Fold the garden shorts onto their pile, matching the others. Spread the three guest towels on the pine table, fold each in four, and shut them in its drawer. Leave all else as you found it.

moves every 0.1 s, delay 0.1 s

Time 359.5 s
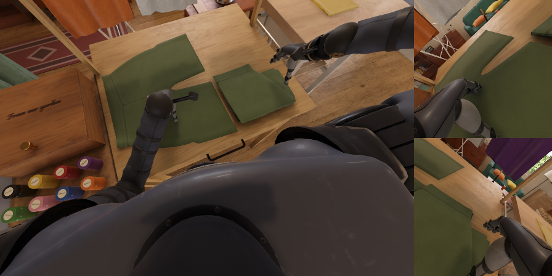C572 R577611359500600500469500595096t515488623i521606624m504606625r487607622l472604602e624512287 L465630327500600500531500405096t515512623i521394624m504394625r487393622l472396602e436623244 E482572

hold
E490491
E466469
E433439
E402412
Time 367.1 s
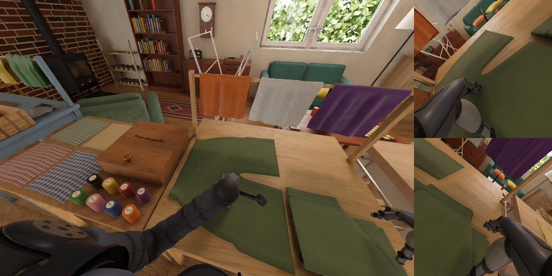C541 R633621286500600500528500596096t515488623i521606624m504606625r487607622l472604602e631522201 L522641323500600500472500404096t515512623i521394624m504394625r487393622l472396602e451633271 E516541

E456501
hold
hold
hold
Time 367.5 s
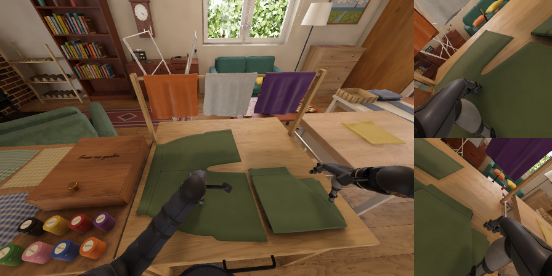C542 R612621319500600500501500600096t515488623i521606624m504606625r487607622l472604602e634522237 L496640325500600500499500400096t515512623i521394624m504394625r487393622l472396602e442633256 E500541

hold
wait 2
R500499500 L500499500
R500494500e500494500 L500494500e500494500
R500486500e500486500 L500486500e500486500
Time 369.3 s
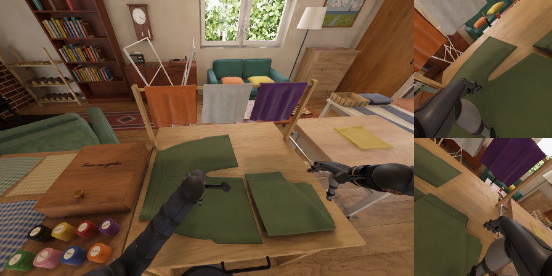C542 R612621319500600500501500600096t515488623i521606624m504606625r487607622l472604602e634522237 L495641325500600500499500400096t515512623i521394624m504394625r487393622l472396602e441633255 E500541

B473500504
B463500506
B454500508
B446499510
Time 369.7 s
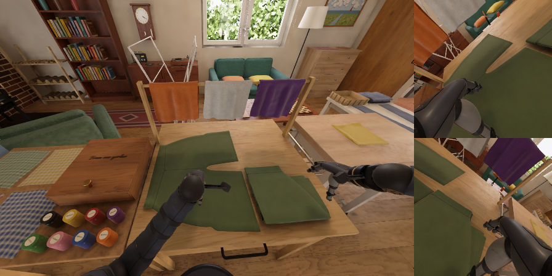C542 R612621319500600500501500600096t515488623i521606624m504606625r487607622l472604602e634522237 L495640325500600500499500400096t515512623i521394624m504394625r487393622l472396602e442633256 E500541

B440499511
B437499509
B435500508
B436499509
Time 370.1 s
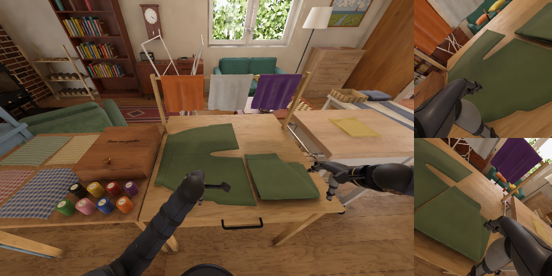C542 R612621320500600500501500600096t515488623i521606624m504606625r487607622l472604602e634522237 L495640325500600500499500400096t515512623i521394624m504394625r487393622l472396602e442633256 E500541

B439499511
B444499509
B450500506
B458500505
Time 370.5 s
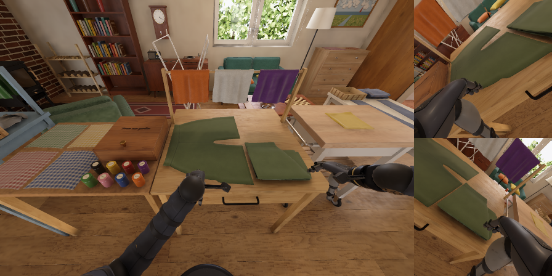C541 R612621320500600500501500600096t515488623i521606624m504606625r487607622l472604602e634522238 L495640325500600500499500400096t515512623i521394624m504394625r487393622l472396602e442633256 E500541

B468500505
B480500504
B491500502
hold
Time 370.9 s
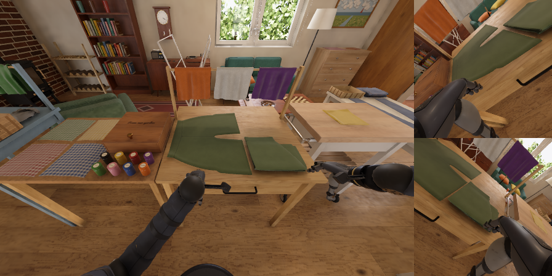C541 R612621320500600500501500600096t515488623i521606624m504606625r487607622l472604602e634522239 L495640325500600500499500400096t515512623i521394624m504394625r487393622l472396602e442633257 E500541

hold
hold
hold
hold
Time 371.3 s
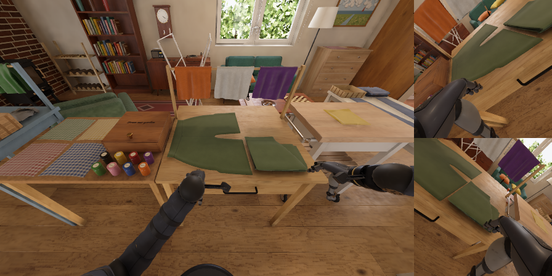C542 R612621320500600500501500600096t515488623i521606624m504606625r487607622l472604602e633522237 L495640325500600500499500400096t515512623i521394624m504394625r487393622l472396602e441633256 E500541

B500500494
B500500481
B500500464
R502500498 B500500450
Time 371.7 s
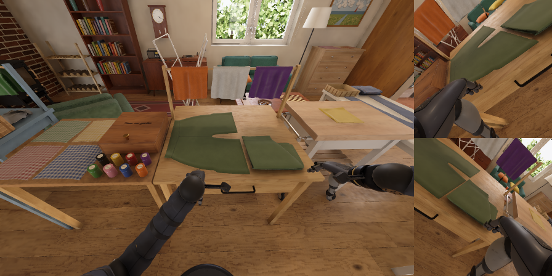C542 R612621319500600500501500600096t515488623i521606624m504606625r487607622l472604602e634522237 L495640325500600500499500400096t515512623i521394624m504394625r487393622l472396602e442633255 E500541

L502499499 B500500440
B500500434
B500500431
B500500432
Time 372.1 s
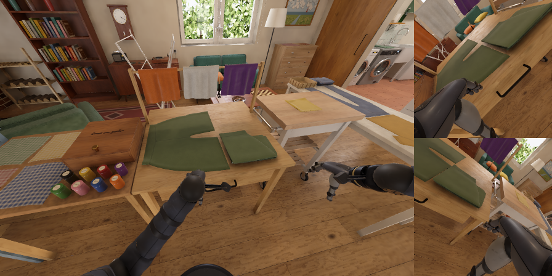C542 R612621319500600500501500600096t515488623i521606624m504606625r487607622l472604602e633521237 L495640325500600500499500400096t515512623i521394624m504394625r487393622l472396602e442633256 E500541

R500500499 B500500437
B500500446
R499499500 B500500457
R498499501 B500500471
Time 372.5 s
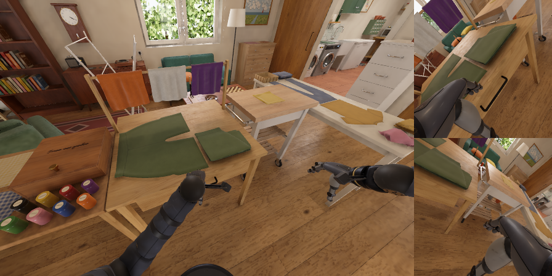C542 R612621319500600500501500600096t515488623i521606624m504606625r487607622l472604602e633521237 L495640325500600500499500400096t515512623i521394624m504394625r487393622l472396602e441633256 E500541

B500500487
R498500502 L498500500 B505500498
B515500502
B527500501
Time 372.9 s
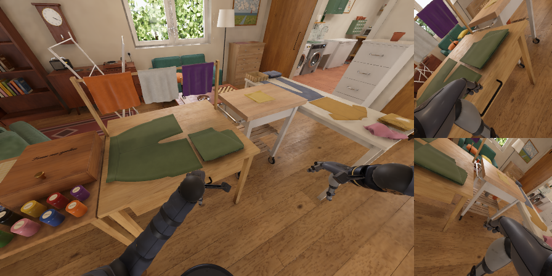C541 R612621320500600501501499600096t515488623i521606624m504606625r487607622l472604602e634522237 L495640325500600500499500400096t515512623i521394624m504394625r487393622l472396602e442633256 E500541

B538500501
R500502503 B547500501
B555500501
B560500500
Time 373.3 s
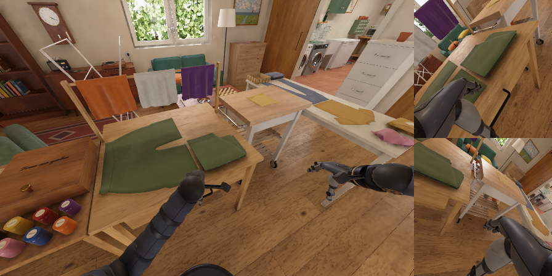C542 R612621320500600500501500600096t515488623i521606624m504606625r487607622l472604602e634522237 L495640325500600500499500400096t515512623i521394624m504394625r487393622l472396602e441633256 E500541

B563500500
L500501501 B564500501
B562500501
B557500500
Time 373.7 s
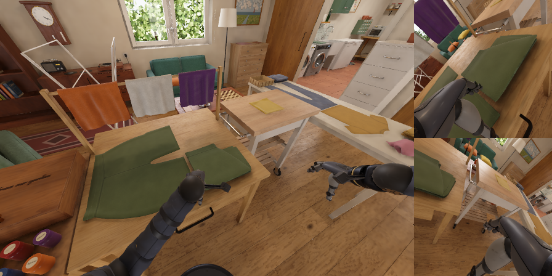C542 R612621319500600500501500600096t515488623i521606624m504606625r487607622l472604602e634522237 L495641325500600500499500400096t515512623i521394624m504394625r487393622l472396602e441633255 E500541

B550500500
B541500500
B531500500
B520500500
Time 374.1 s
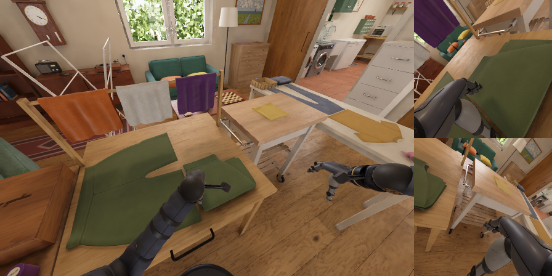C542 R612621319500600500501500600096t515488623i521606624m504606625r487607622l472604602e634522236 L495641324500600500499500400096t515512623i521394624m504394625r487393622l472396602e442633255 E500541

B508500501
B501500508
B499500522
R499499500 L499499499 B499500538
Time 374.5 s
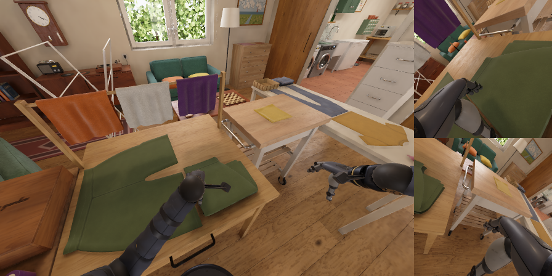C541 R612621320500600500501500600096t515488623i521606624m504606625r487607622l472604602e633522238 L495640325500600500499500400096t515512623i521394624m504394625r487393622l472396602e441633257 E500541

L498501502 B500500552
B500500562
R498500501 B500500567
L499499499 B500500569
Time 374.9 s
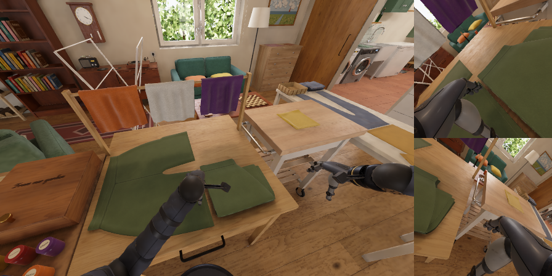C542 R612621320500600500501500600096t515488623i521606624m504606625r487607622l472604602e634522237 L495641325500600500499500400096t515512623i521394624m504394625r487393622l472396602e441633255 E500541

B500500567
B500500562
B500500552
B500500540
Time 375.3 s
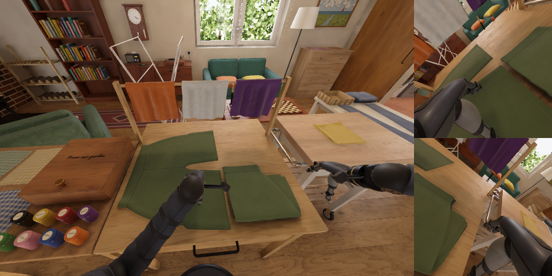C542 R612621320500600500501500600096t515488623i521606624m504606625r487607622l472604602e634522237 L495640325500600500499500400096t515512623i521394624m504394625r487393622l472396602e441633255 E500541

R501499499 B500500526
L501500499
R502500498 L502500499
hold
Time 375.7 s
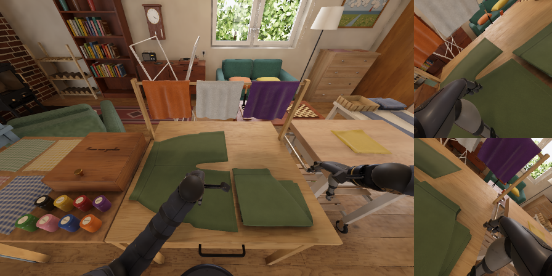C542 R612621320500600500501500600096t515488623i521606624m504606625r487607622l472604602e634522237 L495640325500600500499500400096t515512623i521394624m504394625r487393622l472396602e442633256 E500541

hold
hold
hold
Rt500499500i500502500
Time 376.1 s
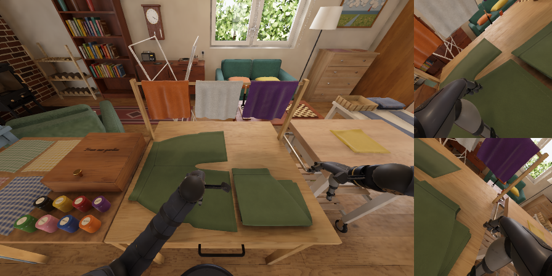C542 R612621319500600500501500600096t515488623i521606624m504606625r487607622l472604602e634522237 L495640325500600500499500400096t515512623i521394624m504394625r487393622l472396602e442633256 E500541

Rt500493497i500508496m500504498r500502499
Rt500485492i500516491m500512493r500509495l500505497
Rt501480487i500521486m500518488r500513492l499509494
Rt500482487i500519485m500518486r500520485l498516486
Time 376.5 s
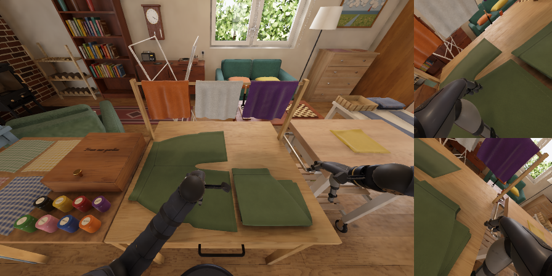C542 R612621319500600500501500600096t515475616i521619618m504617619r487614617l472608600e634522237 L495640325500600500499500400096t515512623i521394624m504394625r487393622l472396602e442633256 E500541

Rt499489490l498516484
Rt499494494i500505494m500507494
Rr500504496
Rl499503496
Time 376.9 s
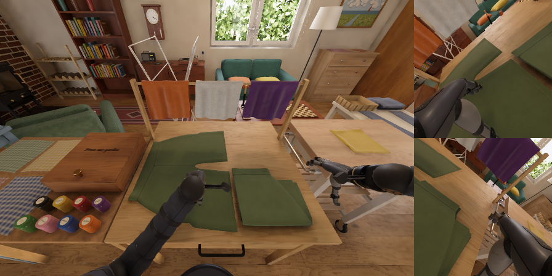C542 R612621319500600500501500600096t515463607i521629607m504629609r487629605l470622588e634522237 L495640325500600500499500400096t515512623i521394624m504394625r487393622l472396602e442633256 E500541

Rl499503496e501503498
Rr500501500e504509494
Re506513491
Rl499503496e506515490
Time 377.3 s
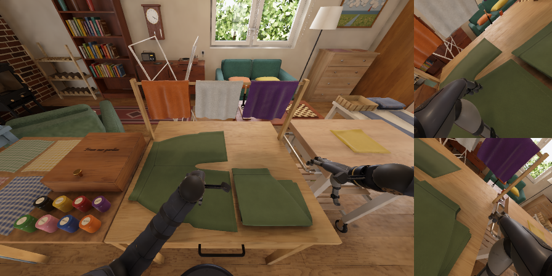C542 R612621319500600500501500600096t515463606i521630607m504630608r487631604l470622587e635525235 L495640325500600500499500400096t515512623i521394624m504394625r487393622l472396602e442633256 E500541

Re505515491
R495500503t500505504i500495504m500495504r500495505l501498502e505517494 L494499503t500492501i500508501m500508500r500509500l500506503e491498505
R487500507e506521500 L484498508t500496501i500505501m500501500r500506500l500504502e475493514
R476500512t500504504i500495504m500495504r500495504 L471497515t500482504i500509503m500507501r500508500l500505503e465491515
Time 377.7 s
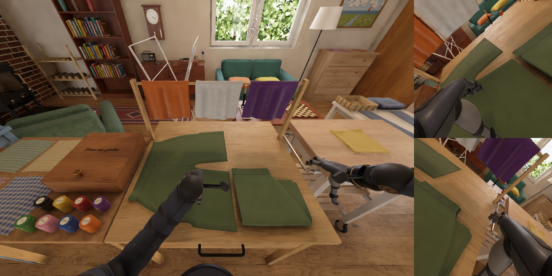C542 R609621321500600500501500600096t515467609i521626610m504626611r487628608l471619590e637533233 L492640327500600500499500400092t515507624i521401625m504398625r488400622l472400604e436632259 E500541

R466502517i500501500m500501500 L459497521t500494500i500505500m500505500r500504500l500501501e465491509
R462503520t500505502i500498501m500499500 L454496524t500497500i500504500m500504500r500505500l500504502e468491504
R463504520t501500500i500499501m500499501 L456496523t500504498i500500499m500504499l500503501e471491503
R464505519t500503502i500497502m500498501 L458497522t500501500i500499500m500501500
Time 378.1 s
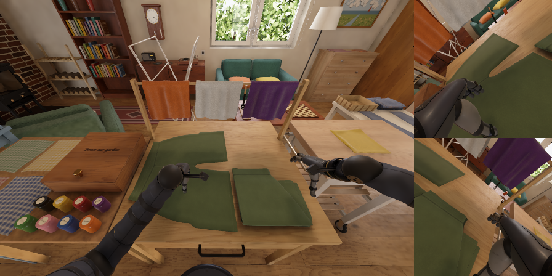C542 R594622329500600500501500600096t515470612i521624611m504625612r487625609l472618591e639566237 L474639336500600500499500400082t515501625i521405626m504403625r488405622l472405607e422628262 E500541

R462505520t500509505i500494503m500497501 L458498522t500484501i500508501m500505500
R461506520t500499499i500500501m500500501 L459498522t500498500i500501500m500501500l500498499
R461507520t500500501i500500501m500500501 L461499521t500488500i500505500m500504500
R462508520t500503502i500498501m500499501 L463499520t500506499i500496499m500501500
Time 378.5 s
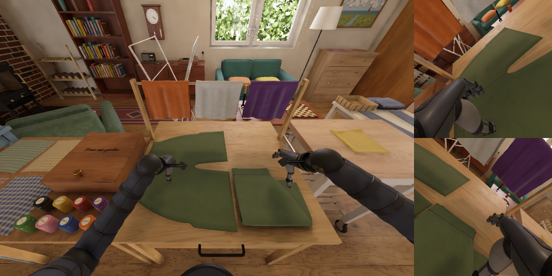C542 R578625338500600500501500600096t515472613i521623613m504624614r487625609l472618591e628592252 L456638346500600500499500400072t515494625i521408626m504406625r488405622l473407608e413623263 E500541

R463509519500501500500t500497499i500501499m500501500 L466499519t500507499i500498499m500499500
R464510519 L468499519t500509499m500499500
R464510519 L470499518m500499500
R464510519 L471499517
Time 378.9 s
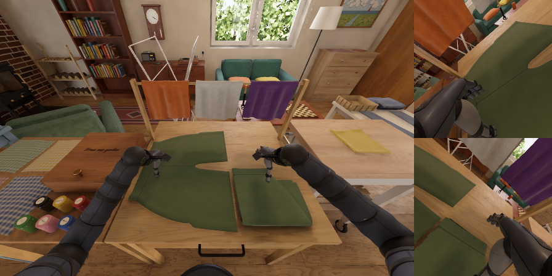C542 R561629347500600500502500600096t515470613i521623613m504625614r487625609l471618591e615603266 L441637355500600500499500400079t515500625i521406625m504406625r488405622l473407608e406619264 E500541

R465511519 L473500516
R466512519 L476502516500501500500
R466513519 L478503515
R466515519 L479507514
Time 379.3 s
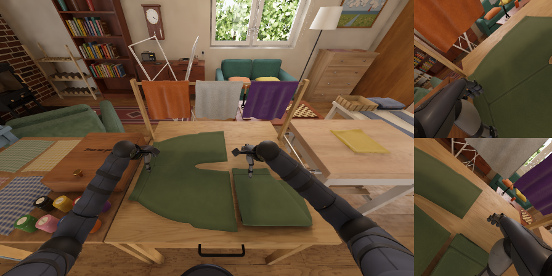C542 R546634356500600499502501600096t515469612i521623612m504625614r487625609l471618591e601608276 L430638362500600499498499400079t515501625i521406625m504406625r488405622l473407608e403616267 E500541

R466518519 L480512514
R467521518 L482515513
R468523518 L484517512
R472521516 L487517510
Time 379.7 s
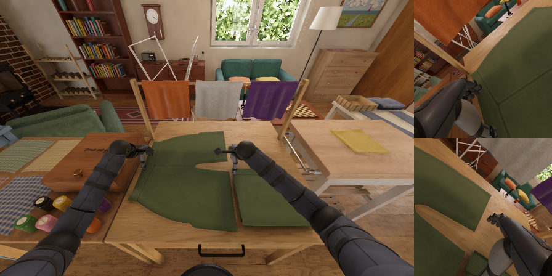C542 R531643364500600499502501600096t515469612i521623612m504625614r487625609l471618591e587612283 L422644368500600499498499400080t515501625i521406625m504406625r488405622l473407608e402615268 E500541

R478516513e480501509 L491514508
R486511508e488499506 L495508505
R494505503 L498503502
hold
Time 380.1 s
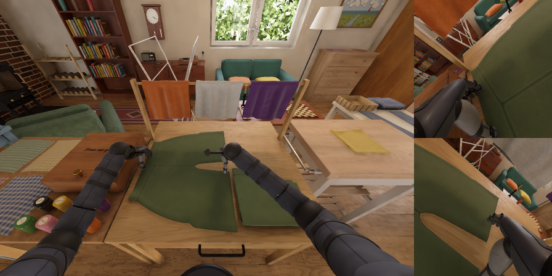C542 R525649368500600500502500600096t515469612i521623612m504625614r487625609l471618591e580612286 L419649370500600500498500400080t515501625i521406625m504406625r488405622l473407608e403615269 E500541

hold
hold
R500506500 L500503499
R500512500 L499507498501500500500
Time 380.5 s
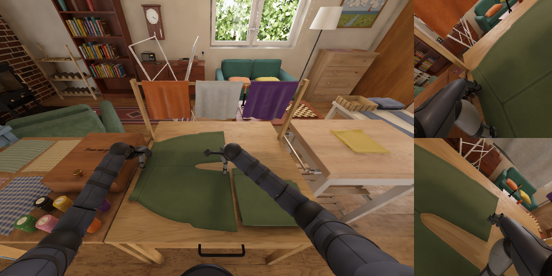C542 R525650368500600500502500600096t515469612i521623612m504625614r487625609l471618591e580612285 L419649370500600500498500400080t515501625i521406625m504406625r488405622l473407608e403615269 E500541

R500514499 L499508498
R500512499 L499507498501500500500
R500510499 L500506499
R501508500 L500506499501500500500
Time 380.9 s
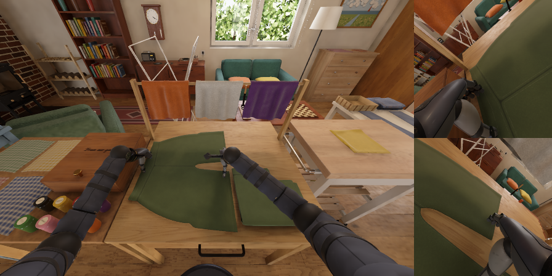C542 R525655368500600500502500600096t515469612i521623612m504625614r487625609l471618591e580614284 L419653369500600501498501400080t515501625i521406625m504406625r488405622l473407608e403616267 E500541

R501507500 L500505500
R500505500 L500504500
R500504500 L500503500
R500504499m500499500 L500504499
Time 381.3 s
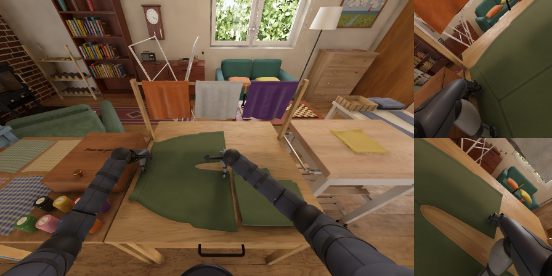C542 R525657368500600500502500600096t515469612i521623612m504625613r487625609l471618591e579614284 L419654370500600502498502400080t515501624i521406625m504406625r488405622l473407608e403616267 E500541

L500504500
hold
R500503500
hold
Rt500505502i500496503m500495503r500496503l500495504 Lt500496500i500505500m500504500r500504500l499505501
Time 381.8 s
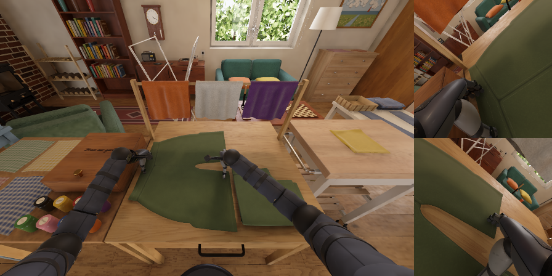C542 R525657368500600500502500600096t515469612i521624612m504625613r487625609l471618591e579614284 L419654370500600502498502400080t515501624i521406625m504406625r488405622l473407608e403616267 E500541

R500502500t500511507i500488509m500488509r500488509l500488510 Lt500488500i500513500m500512500r500512500l499513501
R500501500t500512508l500488510 Li500513500r500512500l499512501
R500502499t500509506i500486509m500486509r500488508l500489507 Lt500487500i500513500m500512500r500512500l500508499
R501504499t500507503i500483507m500484507r500487505l501489506 Lt500488500i500512500m500512500r500512500
